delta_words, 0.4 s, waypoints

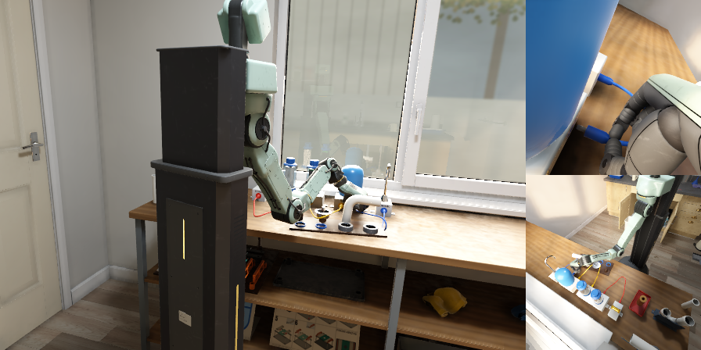R 453 518 1510, 13 98 16, 93 -7 -36, 0, tips 23 46 128, 25 62 131, 9 54 75, -14 52 67. Base. Camera 542, 1 23 97, 100 -4 0

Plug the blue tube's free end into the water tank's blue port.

R left 1 down 1 tipaway 0t501512494i503487492m500500500r500501499 B500500500
